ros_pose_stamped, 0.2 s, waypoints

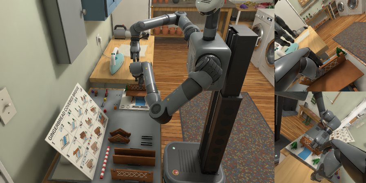R 475 -245 1008, 0 0 -100, 0 100 0, 75, tips 17 1 124, 28 92 125, 6 93 125, -13 40 67. L 434 -104 889, -3 -3 -100, 0 100 -3, 2, tips 17 -38 123, 24 -56 125, 6 -56 124, -14 -43 56. Base. Camera 347 1065 1638, 8 -82 -56, -100 -9 -1
right_pose: {position: {x: 0.4746, y: -0.2447, z: 1.0078}, orientation: {x: 0.000, y: 1.000, z: 0.001, w: 0.001}}
right_gripper: {position: 0.0746}
right_thumb: {thumb_x: 0.0168, thumb_y: 0.0011, thumb_z: 0.1237}
right_index: {index_x: 0.0277, index_y: 0.0917, index_z: 0.1251}
right_middle: {middle_x: 0.0056, middle_y: 0.0927, middle_z: 0.1249}
right_ring: {ring_x: -0.0131, ring_y: 0.0401, ring_z: 0.0666}
left_pose: {position: {x: 0.4339, y: -0.1039, z: 0.8890}, orientation: {x: -0.001, y: -1.000, z: 0.013, w: 0.016}}
left_gripper: {position: 0.0016}
left_thumb: {thumb_x: 0.0165, thumb_y: -0.0379, thumb_z: 0.1235}
left_index: {index_x: 0.0243, index_y: -0.0557, index_z: 0.1251}
left_middle: {middle_x: 0.0056, middle_y: -0.0562, middle_z: 0.1241}
left_ring: {ring_x: -0.0136, ring_y: -0.0430, ring_z: 0.0561}
base: {forward: 0.0000, left: 0.0000, turn_left: 0.000}

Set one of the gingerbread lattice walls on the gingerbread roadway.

right_pose: {position: {x: 0.4746, y: -0.2445, z: 1.0079}, orientation: {x: 0.000, y: 1.000, z: 0.001, w: 0.001}}
right_thumb: {thumb_x: 0.0168, thumb_y: 0.0009, thumb_z: 0.1237}
right_index: {index_x: 0.0275, index_y: 0.0919, index_z: 0.1251}
right_middle: {middle_x: 0.0056, middle_y: 0.0929, middle_z: 0.1249}
right_ring: {ring_x: -0.0131, ring_y: 0.0401, ring_z: 0.0667}
left_pose: {position: {x: 0.4332, y: -0.1043, z: 0.8847}, orientation: {x: -0.001, y: -1.000, z: 0.013, w: 0.016}}
left_gripper: {position: 0.0000}
left_thumb: {thumb_x: 0.0184, thumb_y: -0.0545, thumb_z: 0.1178}
left_index: {index_x: 0.0233, index_y: -0.0464, index_z: 0.1217}
left_middle: {middle_x: 0.0056, middle_y: -0.0494, middle_z: 0.1206}
left_ring: {ring_x: -0.0135, ring_y: -0.0430, ring_z: 0.0560}
